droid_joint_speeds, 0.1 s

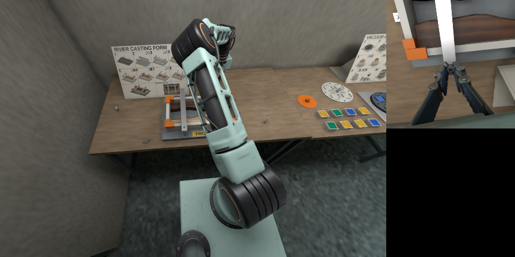R joints -21 63 -52 72 49 68 138, 643 -62 960, 0 1 -100, -16 99 0, 14. Torso joints 430. Base. Head -5 58. Camera -11 129 1552, 53 -5 -85, -9 -100 0

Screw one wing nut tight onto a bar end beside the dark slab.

[-0.09, 0.07, -0.19, 0.03, 0.17, 0.06, 1.42, 1.00, 0.000, 0.000, 0.000, 0.00, 0.00, 0.00]
